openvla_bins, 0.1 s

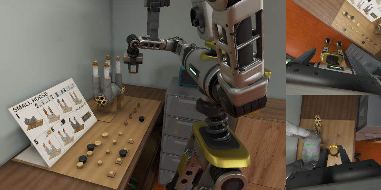R -60 -151 1229, -3 68 73, 100 3 2, 34. L 27 -186 596, -3 92 40, -5 -40 91, 110. Base. Camera 648, 3 -92 -40

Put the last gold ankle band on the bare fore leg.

120 112 129 129 128 129 71 128 128 128 128 128 128 255 128 128 128
